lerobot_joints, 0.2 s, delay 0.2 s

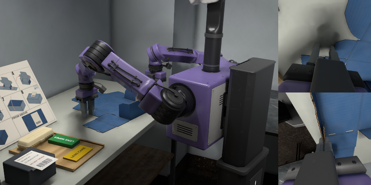R joints 89 48 102 119 -41 -125 24, 417 -139 912, 0 0 -100, 100 3 0, 6. L joints 126 19 37 81 -24 -75 58, 576 157 861, 0 -1 -100, 2 -100 1, 32. Torso joints 639. Base. Camera -559 1136 1475, 61 -72 -33, -76 -65 1
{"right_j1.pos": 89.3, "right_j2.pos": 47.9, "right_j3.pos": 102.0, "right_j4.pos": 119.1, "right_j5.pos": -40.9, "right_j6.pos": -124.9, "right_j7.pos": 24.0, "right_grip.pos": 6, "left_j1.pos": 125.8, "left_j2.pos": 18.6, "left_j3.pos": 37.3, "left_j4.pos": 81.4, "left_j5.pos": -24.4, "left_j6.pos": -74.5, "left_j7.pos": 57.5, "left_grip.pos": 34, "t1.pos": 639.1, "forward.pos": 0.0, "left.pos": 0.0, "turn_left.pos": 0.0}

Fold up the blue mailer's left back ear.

{"right_j1.pos": 88.2, "right_j2.pos": 49.5, "right_j3.pos": 103.4, "right_j4.pos": 119.4, "right_j5.pos": -41.1, "right_j6.pos": -123.3, "right_j7.pos": 21.9, "right_grip.pos": 0, "left_j1.pos": 126.2, "left_j2.pos": 17.5, "left_j3.pos": 37.0, "left_j4.pos": 82.9, "left_j5.pos": -24.5, "left_j6.pos": -72.9, "left_j7.pos": 59.3, "left_grip.pos": 34, "t1.pos": 639.1, "forward.pos": 0.0, "left.pos": 0.0, "turn_left.pos": 0.0}
